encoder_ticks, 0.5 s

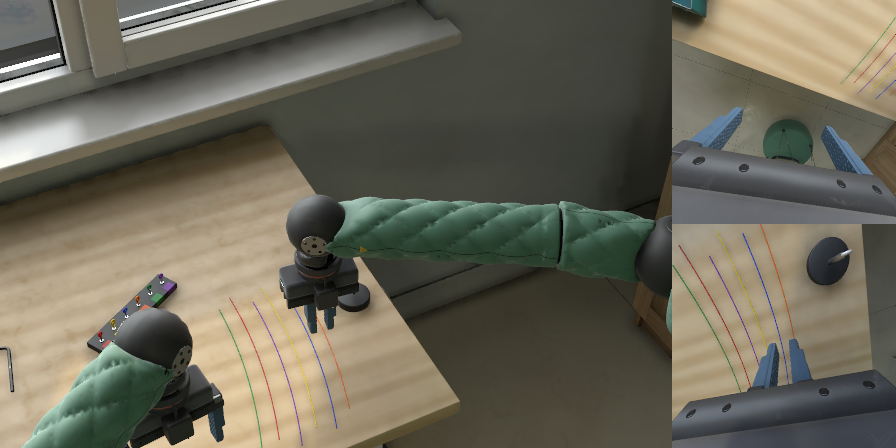R joints 83 32 -85 85 -97 90 -112, 883 -115 831, -1 0 -100, -24 -97 0, 16. L joints 88 50 -80 114 91 -98 64, 705 209 957, 0 0 -100, 0 -100 0, 110. Torso joints 562. Camera -102 458 2152, 61 -37 -70, -53 -85 -1
2988,2409,1075,3020,949,3071,769,16,3044,2621,1139,3350,3089,933,2778,110,562

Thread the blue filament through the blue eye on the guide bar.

2963,2395,1065,3005,928,3044,770,16,3044,2621,1139,3351,3089,934,2778,110,562
